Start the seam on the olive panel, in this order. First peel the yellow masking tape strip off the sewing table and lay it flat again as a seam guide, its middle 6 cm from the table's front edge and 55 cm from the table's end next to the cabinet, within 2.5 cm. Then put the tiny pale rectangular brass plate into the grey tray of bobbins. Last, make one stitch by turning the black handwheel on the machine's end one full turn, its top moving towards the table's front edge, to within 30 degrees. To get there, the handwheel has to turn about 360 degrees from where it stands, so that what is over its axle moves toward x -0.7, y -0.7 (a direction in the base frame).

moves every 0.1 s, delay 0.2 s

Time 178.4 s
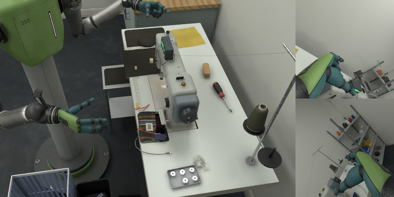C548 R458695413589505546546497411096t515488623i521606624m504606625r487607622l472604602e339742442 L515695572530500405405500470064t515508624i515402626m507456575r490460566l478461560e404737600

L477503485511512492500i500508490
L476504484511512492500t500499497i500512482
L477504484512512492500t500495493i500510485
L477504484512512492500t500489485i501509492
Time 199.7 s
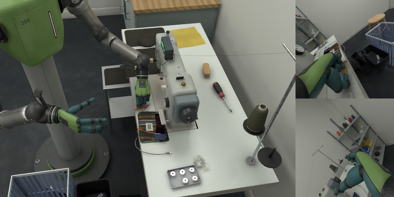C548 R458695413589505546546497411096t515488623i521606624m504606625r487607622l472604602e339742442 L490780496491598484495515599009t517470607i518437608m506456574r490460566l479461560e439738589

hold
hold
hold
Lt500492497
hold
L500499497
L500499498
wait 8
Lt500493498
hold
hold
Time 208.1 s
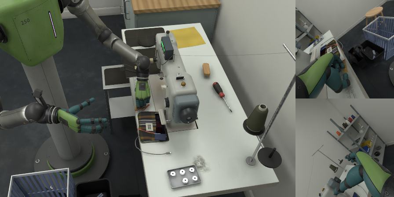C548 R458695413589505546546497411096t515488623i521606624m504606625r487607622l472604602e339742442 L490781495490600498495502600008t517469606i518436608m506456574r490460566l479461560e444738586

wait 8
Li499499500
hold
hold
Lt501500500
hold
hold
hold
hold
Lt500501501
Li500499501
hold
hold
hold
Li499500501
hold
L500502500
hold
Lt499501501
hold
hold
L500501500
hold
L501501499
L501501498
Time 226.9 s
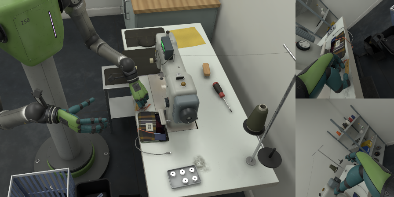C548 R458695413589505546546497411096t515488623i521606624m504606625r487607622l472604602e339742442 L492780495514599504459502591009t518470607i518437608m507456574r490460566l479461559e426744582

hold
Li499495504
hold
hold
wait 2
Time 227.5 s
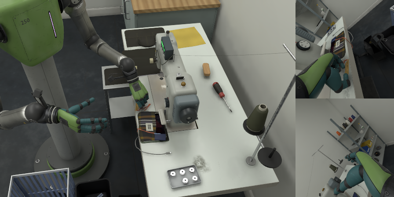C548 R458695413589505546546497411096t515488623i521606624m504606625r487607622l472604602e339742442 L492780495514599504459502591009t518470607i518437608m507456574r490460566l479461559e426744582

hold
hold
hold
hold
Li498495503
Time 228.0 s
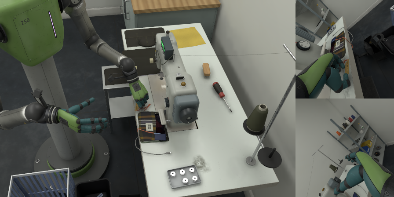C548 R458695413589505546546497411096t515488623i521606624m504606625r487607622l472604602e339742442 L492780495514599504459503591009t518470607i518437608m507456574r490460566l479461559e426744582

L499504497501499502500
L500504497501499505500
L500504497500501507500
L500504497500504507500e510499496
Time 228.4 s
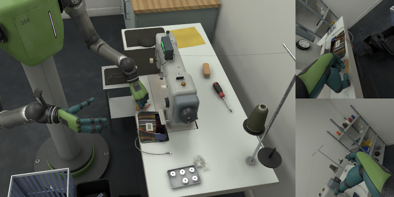C548 R458695413589505546546497411096t515488623i521606624m504606625r487607622l472604602e339742442 L492780495513599504458502591009t517470607i518437608m507456574r490460566l479461559e426744581

L499504497500506506500t502492497
L498504496500507504500
L498504496500507502500
L498503497501507501500
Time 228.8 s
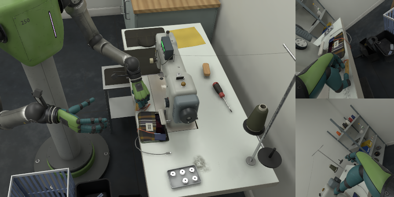C548 R458695413589505546546497411096t515488623i521606624m504606625r487607622l472604602e339742442 L492780494504600503464498593009t519470608i518437608m507456574r490460566l479461559e431743581

L497503497501506500500
Lt501492496
L498504497500501501500
Lt501493496
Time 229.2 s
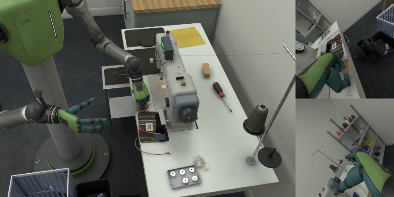C548 R458695413589505546546497411096t515488623i521606624m504606625r487607622l472604602e339742442 L491780494504600503473498596009t519470608i518436608m507456574r490460566l479461559e434742582

Lt500493496i499497503
hold
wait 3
L498503499i499497503
L499502500
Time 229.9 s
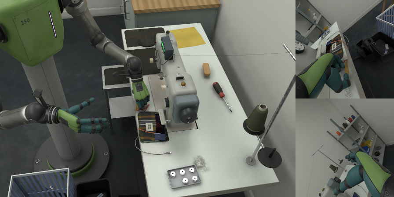C548 R458695413589505546546497411096t515488623i521606624m504606625r487607622l472604602e339742442 L491780494504600503473498596009t518471607i518436608m507456574r490460566l479461559e434742582

L499502500t500493497
L499502501i499498503
L499501501
L500501502i499499502
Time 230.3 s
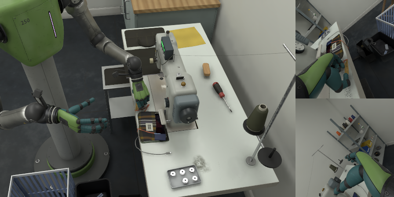C548 R458695413589505546546497411096t515488623i521606624m504606625r487607622l472604602e339742442 L491780494504600503473498596009t518469607i517435608m507456574r490460566l479461559e434742583

Lt500495497i500500501
L500502501t500496497i500501501
Lt500497497
Li500502500
Lt499498497
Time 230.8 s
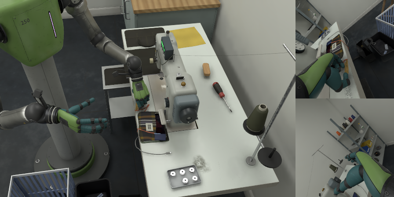C548 R458695413589505546546497411096t515488623i521606624m504606625r487607622l472604602e339742442 L491780495504600503473498596008t518468607i517435609m507456574r490460566l479461559e434742583

L500501500i500502500
L500500499t499499498
Li500501500
L500500499t500499499i500501500
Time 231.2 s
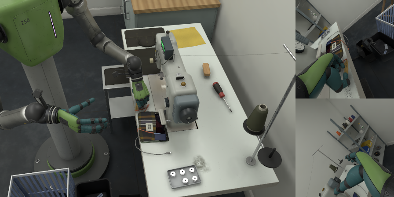C548 R458695413589505546546497412096t515488623i521606624m504606625r487607622l472604602e339742442 L491780495504600503473498596007t518468606i517436609m507456574r490460566l479461559e434742583

hold
Lt500501500
hold
Lt501501501i500500499
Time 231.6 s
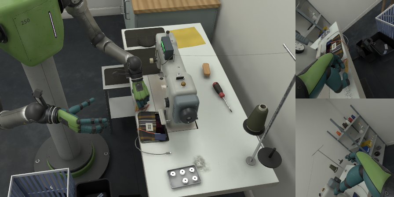C548 R458695413589505546546497411096t515488623i521606624m504606625r487607622l472604602e339742442 L491780494503600503473498596006t517468605i518437609m507456574r490460566l479461559e434742583

L500499500
hold
L500498500t500501501
hold
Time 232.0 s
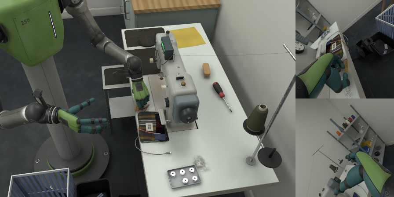C548 R458695413589505546546497411096t515488623i521606624m504606625r487607622l472604602e339742442 L491780494503600503473498596007t517468606i518437608m507456574r490460566l479461559e434742583

L499499500
L499499500
L500498500
hold
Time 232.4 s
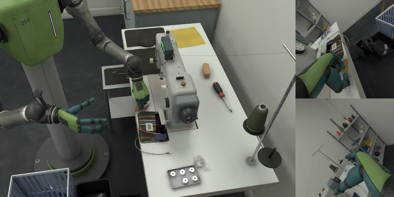C548 R458695413589505546546497411096t515488623i521606624m504606625r487607622l472604602e339742442 L491779494503600503473498596007t517469606i518437608m507456574r490460566l479461559e434742583

L501498500
L500498499
L500497499
L500497499
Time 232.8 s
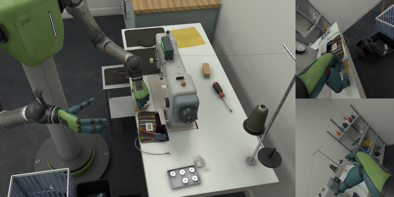C548 R458695413589505546546497411096t515488623i521606624m504606625r487607622l472604602e339742442 L491778494503600503473498596007t517469607i518437608m507456574r490460566l479461559e435741583

hold
hold
hold
hold
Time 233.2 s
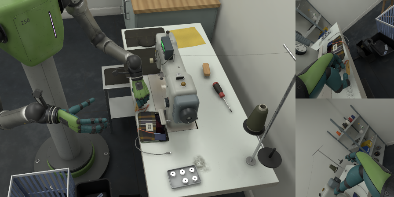C548 R458695413589505546546497411096t515488623i521606624m504606625r487607622l472604602e339742442 L491777494503600503473498596007t517469607i518437608m507456574r490460566l479461559e435741582

hold
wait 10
L500500501499492500500
L499500501499485501500
L499500501498482501500
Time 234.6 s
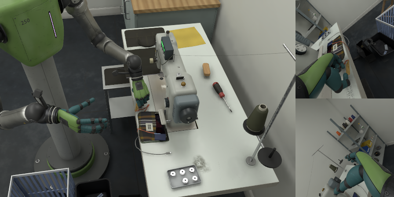C548 R458695413589505546546497411096t515488623i521606624m504606625r487607622l472604602e339742442 L491777494503600503473498596007t517469607i518437608m507456574r490460566l479461559e435741582

L499501501498482501500
L499501501498482500500
L499500501498482500500e481504491
L499500501499482501500e487502495
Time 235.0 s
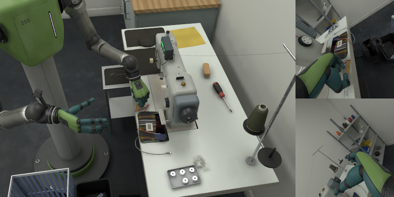C548 R458695413589505546546497412096t515488623i521606624m504606625r487607622l472604602e339742442 L491778494501600501450500586007t517469607i518437608m507456574r490460566l479461559e426744579

L499500501499483501500e492501498
L499501500498483501500e493501499
L499501501498482500500e493501498
L499501501498482500500e493501497
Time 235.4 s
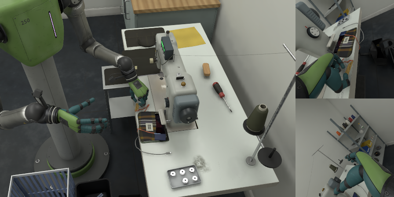C548 R458695413589505546546497411096t515488623i521606624m504606625r487607622l472604602e339742442 L490777495500600498428501570007t517469607i518437608m507456574r490460566l479461559e420745577

L499501501498482501500e494501496
L499502501498482501500e495501495
L499503501499482501500e496501495
L499503501499482501500e497501495
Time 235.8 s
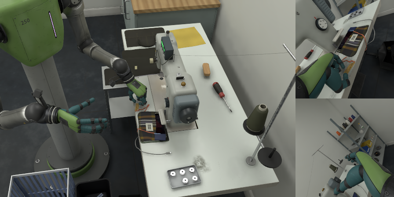C548 R458695413589505546546497411096t515488623i521606624m504606625r487607622l472604602e339742442 L490778495500600495414502550007t517469607i518437608m507456574r490460566l479461559e417746576

L499503501498483500500e498501495
L499503501498484500500e500501497
L499502501499486501500e503500497
L500501500500492501500e503500498
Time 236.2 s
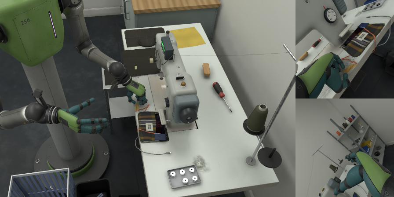C548 R458695413589505546546497411096t515488623i521606624m504606625r487607622l472604602e339742442 L490779495500600492402502522007t517469607i518437608m507456574r490460566l479461559e415746574

L500500500
hold
hold
hold
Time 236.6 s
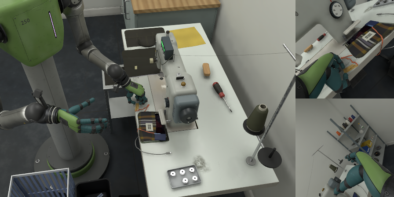C548 R458695413589505546546497411096t515488623i521606624m504606625r487607622l472604602e339742442 L490779496501600491400501508007t517469607i518437608m507456574r490460566l479461559e416746573

hold
hold
hold
hold
L500501500e504499504
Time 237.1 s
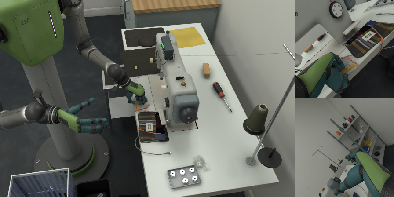C548 R458695413589505546546497411096t515488623i521606624m504606625r487607622l472604602e339742442 L489779496501600491400501509007t517469607i518437608m507456574r490460566l479461559e416746573

Le508498507
L501502501e509498508
L501502501e508498507
L501502500
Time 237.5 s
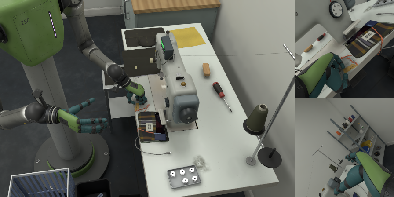C548 R458695413589505546546497411096t515488623i521606624m504606625r487607622l472604602e339742442 L489780496501600491400501509007t517469607i518437608m507456574r490460566l479461559e418746574

L501503501
L500500500
Li500499500
hold
hold
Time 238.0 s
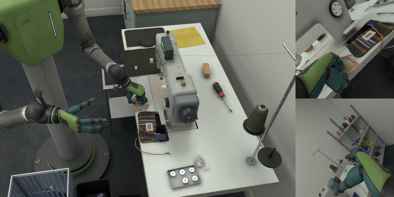C548 R458695413589505546546497411096t515488623i521606624m504606625r487607622l472604602e339742442 L490780496500600491400501509007t517469606i518437607m507456574r490460566l479461559e420746576

hold
hold
hold
hold
L500501500
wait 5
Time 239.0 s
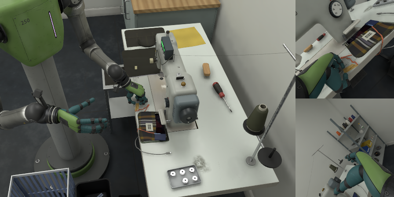C548 R458695413589505546546497411096t515488623i521606624m504606625r487607622l472604602e339742442 L490780496501600491400501509008t517469606i518437607m507456574r490460566l479461559e420746576

hold
hold
hold
L501501500500500501500
